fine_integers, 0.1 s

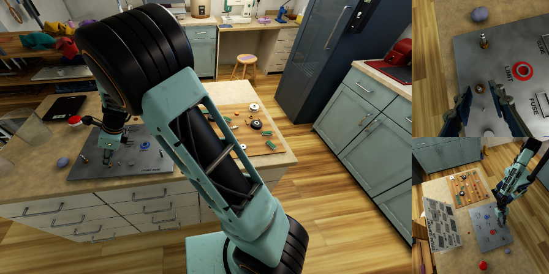R 427 452 66, 1 47 -88, 100 -2 0, 35. Base. Camera -2 124 611, 66 -10 -74, -15 -99 0
42684,45165,6625,-19715,-19339,-4909,3549,0,0,0

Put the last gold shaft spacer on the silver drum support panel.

44072,40749,8504,-19792,-19262,-4923,3745,-1,-1,0
